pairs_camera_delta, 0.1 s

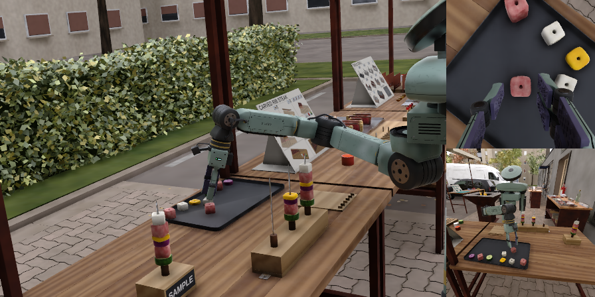R -42 138 1697, -21 95 22, -8 -24 97, 43. Base. Camera 1437, -9 -97 -24

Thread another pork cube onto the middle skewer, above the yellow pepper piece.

position x=+2 y=+24 z=+6 rotation rx=-0.1 ry=-1.0 rz=-0.3 | base forward=+0 left=+0 turn_left=+0.0
